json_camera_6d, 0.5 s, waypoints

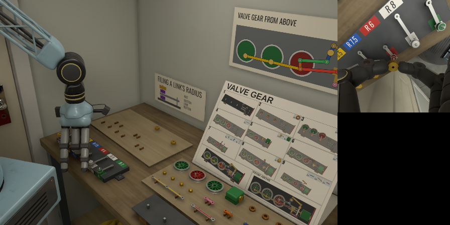R -289 120 1010, -1 90 44, 5 44 -90, 15, tips 0 -21 158, 30 111 168, 0 17 160, -30 106 171. Base. Camera 612, 1 -90 -44
{"arm": {"position": [-0.289, 0.120, 1.010], "rotation": [0.999, -0.012, 0.052, 0.052, 0.438, -0.898], "gripper": 0.015, "thumb": [0.000, -0.021, 0.158], "index": [0.030, 0.111, 0.168], "middle": [0.000, 0.017, 0.160], "ring": [-0.030, 0.106, 0.171]}, "base": [0.000, 0.000, 0.000]}

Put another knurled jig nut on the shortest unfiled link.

{"arm": {"position": [-0.290, 0.125, 1.012], "rotation": [0.998, -0.010, 0.055, 0.054, 0.433, -0.900], "gripper": 0.000, "thumb": [0.000, -0.019, 0.157], "index": [0.030, 0.113, 0.167], "middle": [0.000, 0.014, 0.159], "ring": [-0.030, 0.106, 0.171]}, "base": [0.000, 0.000, 0.000]}
